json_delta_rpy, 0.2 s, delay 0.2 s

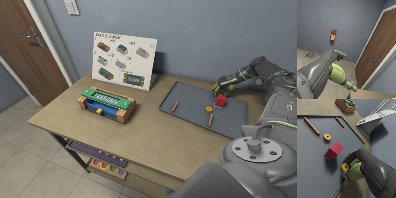R 308 -697 21, 1 0 -100, 74 67 0, 22, tips 15 28 124, 24 65 126, 7 65 126, -10 41 65, -21 39 58. L 462 257 493, 78 -35 -52, -50 -84 -20, 96, tips 15 12 123, 21 -106 124, 4 -106 125, -13 -107 122, -28 -104 102. Base. Head -35 43. Camera 88 -49 515, 60 -41 -69, -57 -82 0

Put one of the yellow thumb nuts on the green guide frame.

{"right": {"position": {"x": -0.2, "y": -0.4, "z": 31.4}, "grip": 0.07, "ring": {"ring_x": 0.0, "ring_y": 0.0, "ring_z": -1.1}, "little": {"little_x": -0.3, "little_y": 0.0, "little_z": -1.1}}}
